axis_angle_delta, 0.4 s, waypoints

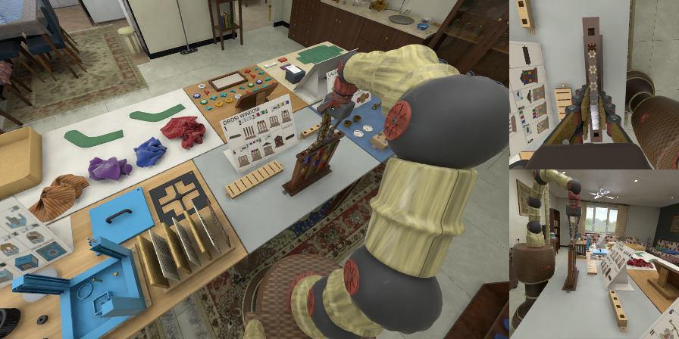R 572 -87 316, 0 0 -100, -83 -56 0, 13. Base. Camera 5 191 877, 58 1 -81, 1 -100 0

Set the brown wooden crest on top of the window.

position: 0.0 -0.1 -1.0; gripper: 0.0
base: 0.0 0.0 0.0
